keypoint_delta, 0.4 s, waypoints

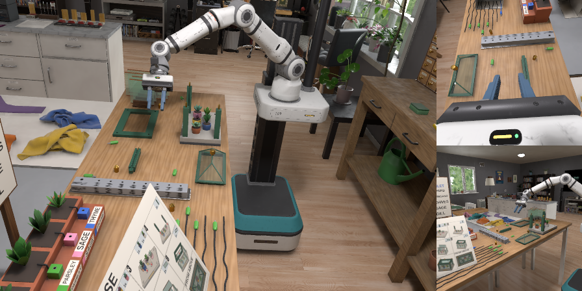R -188 540 1183, 1 71 -70, -100 0 -2, 36. Base. Camera 733, 4 50 86, 100 -8 0

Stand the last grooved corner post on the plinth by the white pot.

R434634472499499498499498499 B500500500
